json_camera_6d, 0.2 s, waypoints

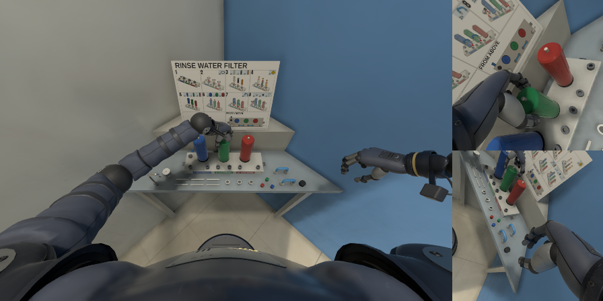R 417 80 498, 0 57 82, -61 -65 45, 25, tips 15 27 125, 23 66 126, 7 67 126, -10 41 66, -21 39 60. L -12 -42 717, 0 58 81, -58 66 -47, 63, tips 15 -8 124, 24 -86 125, 6 -86 125, -10 -40 65, -22 -40 58. Base. Head 0 55. Camera 737, 0 -57 -82
{"right": {"position": [0.417, 0.080, 0.498], "rotation": [-0.792, 0.501, -0.348, -0.611, -0.650, 0.453], "gripper": 0.025, "thumb": [0.015, 0.027, 0.125], "index": [0.023, 0.066, 0.126], "middle": [0.007, 0.067, 0.126], "ring": [-0.010, 0.041, 0.066], "little": [-0.021, 0.039, 0.060]}, "left": {"position": [-0.012, -0.042, 0.717], "rotation": [0.813, 0.472, -0.341, -0.582, 0.663, -0.470], "gripper": 0.063, "thumb": [0.015, -0.008, 0.124], "index": [0.024, -0.086, 0.125], "middle": [0.006, -0.086, 0.125], "ring": [-0.010, -0.040, 0.065], "little": [-0.022, -0.040, 0.058]}, "base": [0.000, 0.000, 0.000], "head": [-0.001, 0.960]}

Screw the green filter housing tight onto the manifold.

{"right": {"position": [0.416, 0.080, 0.499], "rotation": [-0.792, 0.501, -0.348, -0.611, -0.650, 0.453], "gripper": 0.025, "thumb": [0.015, 0.027, 0.125], "index": [0.023, 0.067, 0.126], "middle": [0.007, 0.067, 0.126], "ring": [-0.010, 0.041, 0.066], "little": [-0.021, 0.039, 0.060]}, "left": {"position": [-0.011, -0.042, 0.717], "rotation": [0.980, 0.166, -0.114, -0.201, 0.800, -0.565], "gripper": 0.061, "thumb": [0.015, -0.010, 0.124], "index": [0.024, -0.083, 0.125], "middle": [0.006, -0.084, 0.125], "ring": [-0.010, -0.040, 0.064], "little": [-0.022, -0.040, 0.058]}, "base": [0.000, 0.000, 0.001], "head": [0.000, 0.960]}
